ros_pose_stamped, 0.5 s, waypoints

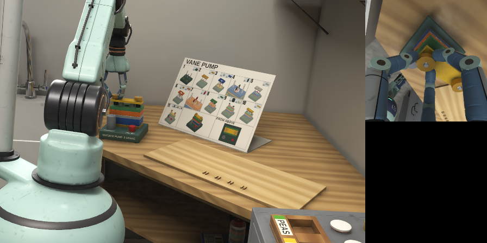R 450 369 149, 0 0 -100, 63 -78 0, 28, tips 0 -23 147, 20 8 146, -13 17 145. Base. Camera -626 -762 558, 76 57 -31, 62 -78 7
pose: {position: {x: 0.4503, y: 0.3694, z: 0.1490}, orientation: {x: -0.942, y: -0.335, z: 0.000, w: 0.001}}
gripper: {position: 0.0280}
thumb: {thumb_x: 0.0000, thumb_y: -0.0226, thumb_z: 0.1472}
index: {index_x: 0.0205, index_y: 0.0079, index_z: 0.1460}
middle: {middle_x: -0.0133, middle_y: 0.0168, middle_z: 0.1453}
base: {forward: 0.0000, left: 0.0000, turn_left: 0.000}

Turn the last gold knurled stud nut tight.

pose: {position: {x: 0.4503, y: 0.3693, z: 0.1601}, orientation: {x: -0.942, y: -0.335, z: -0.001, w: 0.001}}
gripper: {position: 0.0342}
thumb: {thumb_x: 0.0000, thumb_y: -0.0241, thumb_z: 0.1471}
index: {index_x: 0.0223, index_y: 0.0125, index_z: 0.1462}
middle: {middle_x: -0.0210, middle_y: 0.0138, middle_z: 0.1464}
base: {forward: -0.0002, left: -0.0002, turn_left: 0.000}
